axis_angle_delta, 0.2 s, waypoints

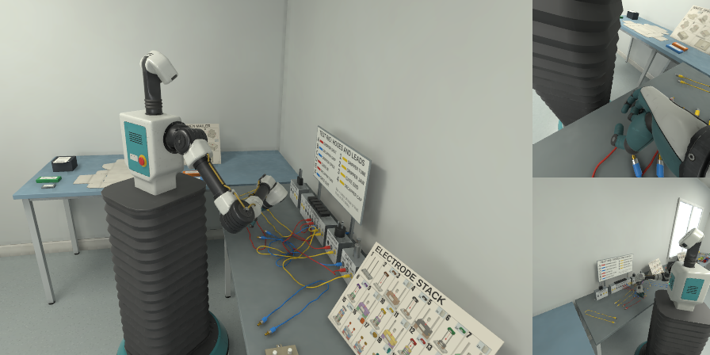R 225 -271 70, -42 6 -91, 13 99 0, 12, tips 18 28 106, 18 66 108, 6 44 74, -10 40 66, -21 39 59. Base. Camera -818 -1140 846, 75 55 -37, 60 -80 4

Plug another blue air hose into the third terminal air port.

position: -0.1 0.0 0.0; rotation: -0.55 -0.11 -0.83 0.5; gripper: 1.2; thumb: 0.0 0.0 0.0; index: 0.0 0.0 0.0; middle: 0.0 0.0 0.0; ring: 0.0 0.0 0.0; little: 0.0 0.0 0.0
base: -2.1 -2.4 0.2
